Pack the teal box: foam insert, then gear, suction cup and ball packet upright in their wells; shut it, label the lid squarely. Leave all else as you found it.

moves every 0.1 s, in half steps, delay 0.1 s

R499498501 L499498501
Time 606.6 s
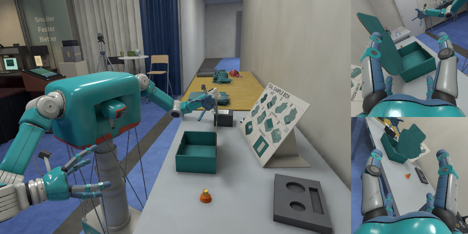C519 R440583382578506562562502422126t500427623i572500623m500572623r428500623e354605401 L532585523461508408414461533126t500573623i573500623m500427623r427500623e495612605

R499492501 L499492501
R499480501e506488503 L499480501e500482503
R499464501e509474505 L499464501e500464506
R499454501e507462504 L499454501e500454506
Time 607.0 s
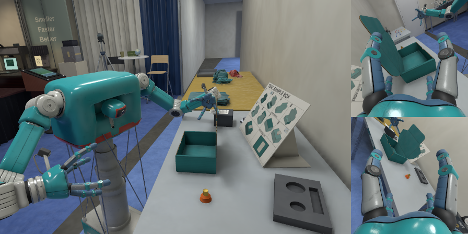C519 R440579382578506562562502422126t500427623i572500623m500572623r428500623e355602401 L532581523461507408414461533126t500573623i573500623m500427623r427500623e495608606

R499446501e507458501 L499448501e502452504
R500448500e507458501 L499448499e503452503
R499452501e506460503 L497452500e500454503
R497456500e503460503 L499456501e499456501
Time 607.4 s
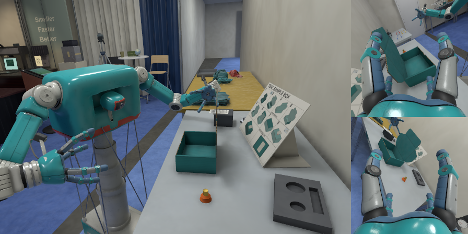C519 R440567382578506562562502422126t500427623i572500623m500572623r428500623e357593402 L531569523461507408414461533126t500573623i573500623m500427623r427500623e496597607

R497456500e503460503 L500458503e499456501
R500456500e503460503 L500456500e499456501
R500456500e503460503 L500454500e500456503
R499458501e503462503 L499456501e500458503
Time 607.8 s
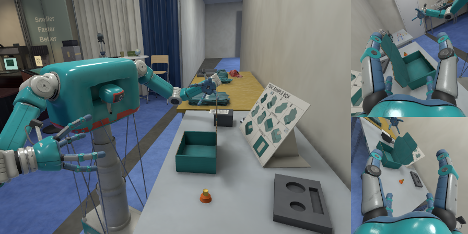C519 R440558382578507562562502422126t500427623i572500623m500572623r428500623e357584402 L532560523461508408414461533126t500573623i573500623m500427623r427500623e496587607

R499460501e503464503 L499460501e499460501
R499460501e503464503 L499462501e499460501
R499466501e503466506 L497466500e496462502
R499480501e503474506 L497478500e496470502
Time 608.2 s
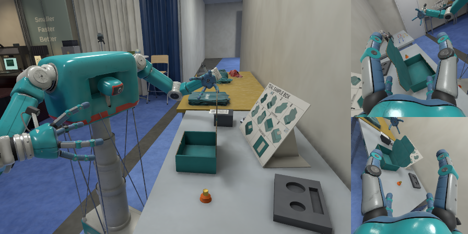C519 R440551382578506562562502422126t500427623i572500623m500572623r428500623e358576403 L532553523461508408414461533126t500573623i573500623m500427623r427500623e495579608

Re502490504 L500492500
hold
hold
hold
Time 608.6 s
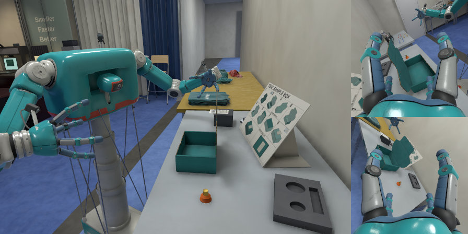C519 R440552382578507562562502422126t500427623i572500623m500572623r428500623e358575403 L532553523461507408414461533126t500573623i573500623m500427623r427500623e495577608

hold
R474484493484510512500
R447474484467520524500
R426476481460524529500
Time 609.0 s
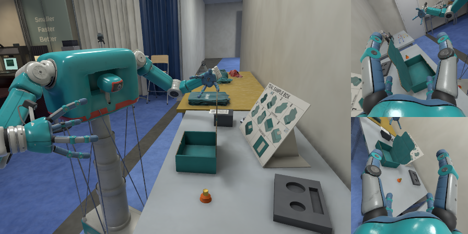C519 R435549380581521554556498417126t500427623i572500623m500572623r428500623e351571402 L532553522461507408414461533126t500573623i573500623m500427623r427500623e495577608

R418486480460526529500
R413492474462524527500
R405498473462524527500
R401504472463524529500
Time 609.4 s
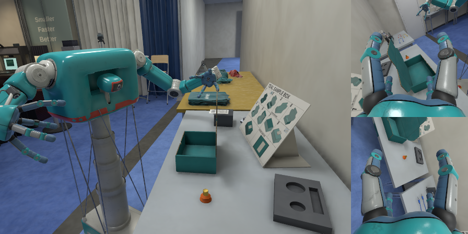C519 R413550373581554523540480410126t500427623i572500623m500572623r428500623e331563403 L532553523461507408414461533126t500573623i573500623m500427623r427500623e495577608

R400508473464522527500
R401514472466520526500
R404518472466522526500
R404522472466522526500
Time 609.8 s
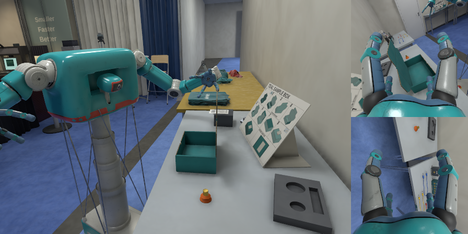C519 R394553367571570497531465412126t500427623i572500623m500572623r428500623e315559410 L532553523461507408414461533126t500573623i573500623m500427623r427500623e495577608

R404526475466522526500
R407530474464522527500
R410534474463524529500
R414538475463524529500
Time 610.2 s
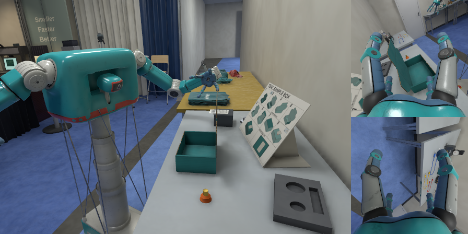C519 R370562359550577462525445421126t500427623i572500623m500572623r428500623e304561422 L532553523461507408414461533126t500573623i573500623m500427623r427500623e495577608

R420542478463524529500
R428546481462524530500
R443542486464524527500
R469524493477514517500
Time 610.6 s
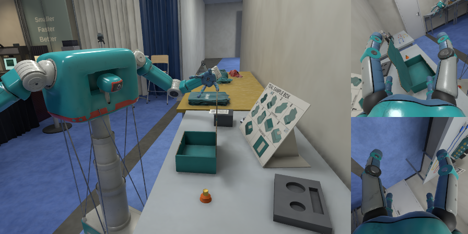C519 R356572355526571435525430433126t500427623i572500623m500572623r428500623e298567435 L532553523461507408414461533126t500573623i573500623m500427623r427500623e495577608

hold
R499498499
hold
hold
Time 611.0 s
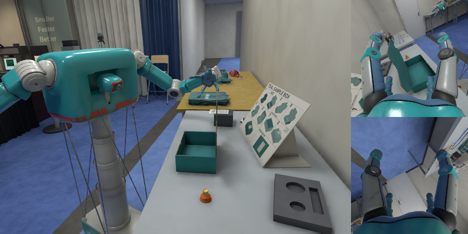C519 R355572354525570434525429434126t500427623i572500623m500572623r428500623e298567437 L532553523461507408414461533126t500573623i573500623m500427623r427500623e495577608

hold
R500496500
R500494500
R499494501
hold
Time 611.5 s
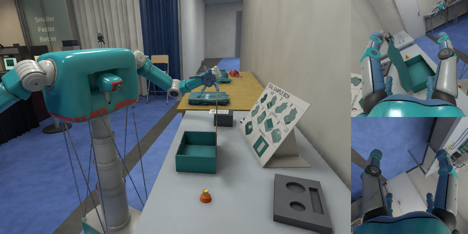C519 R355572355525571434525429434126t500427623i572500623m500572623r428500623e298567436 L532553523461507408414461533126t500573623i573500623m500427623r427500623e495577608

hold
hold
B501500502
B502500509
B504500519
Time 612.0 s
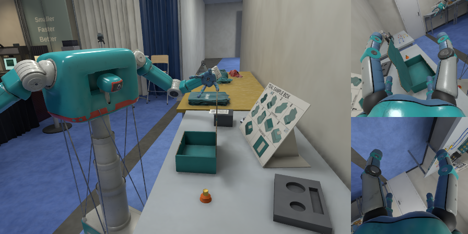C519 R357572354526571434526429434126t500427623i572500623m500572623r428500623e298567436 L532553523462507408414461532126t500573623i573500623m500427623r427500623e495577608

B506500530
R503496500 L500498503 B508501539
B511502548
B513503555
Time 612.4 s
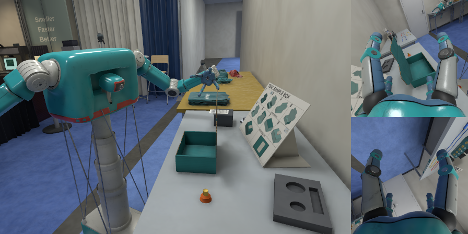C519 R379572349533570437533429438126t500427623i572500623m500572623r428500623e312567423 L534553536472508404411461523126t500573623i573500623m500427623r427500623e488577616

R503498500 L500496500 B514503561
L499496501 B515504565
B517506566
B518507568
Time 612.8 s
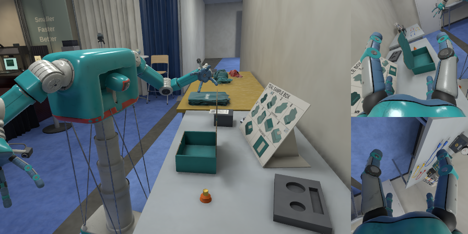C519 R417572345544571444543429444126t500427623i572500623m500572623r428500623e342567404 L535553558490508401408461506126t500573623i573500623m500427623r427500623e473577630

B518508568
B517509566
B517511562
B517514560
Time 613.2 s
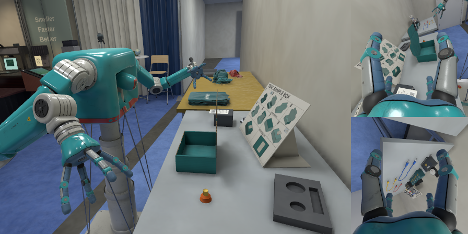C519 R474572352557571458557429458126t500427623i572500623m500572623r428500623e381567389 L529553590518508402410461481126t500573623i573500623m500427623r427500623e452577641

B517515558
B516516555
B516518548
B515519541
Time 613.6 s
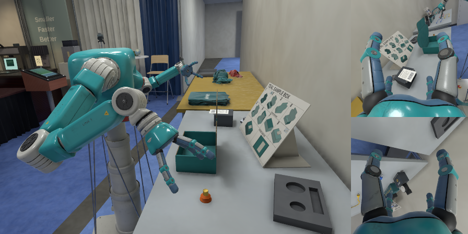C519 R513572367564571470564429471126t500427623i572500623m500572623r428500623e418567385 L520553611537508407415461463126t500573623i573500623m500427623r427500623e433577646

L501498501 B514520536
B514521530
B513523521
R499496501 B511523511
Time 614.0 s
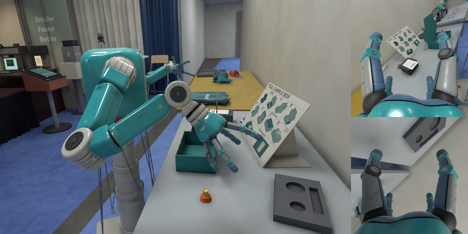C519 R540572384568571481568429481126t500427623i572500623m500572623r428500623e442567386 L511553625551508414422461451126t500573623i573500623m500427623r427500623e420577647

L500496497 B508523503
R496498496 B505524495
hold
R496496499
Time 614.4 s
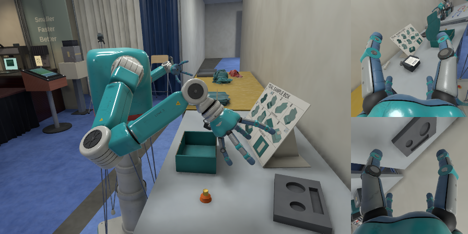C519 R546572387569571482568429482126t500427623i572500623m500572623r428500623e445567387 L510553628553507415423461449126t500573623i573500623m500427623r427500623e420577647

R499498499500502500500
R499498499
R500496500500500500500
hold
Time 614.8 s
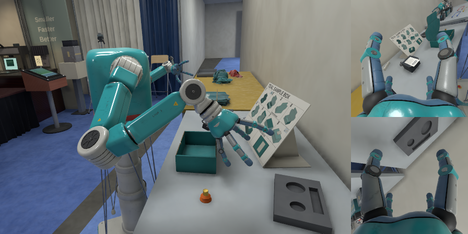C519 R545572386568571481568429481126t500427623i572500623m500572623r428500623e444567387 L511553628552507415423461449126t500573623i573500623m500427623r427500623e421577647

hold
Rt500501500i499500500m500499500r501500500 B500500500
Rt500503500i496500500m500497500r504500500
Rt500520505i487500503m500497500r513500503
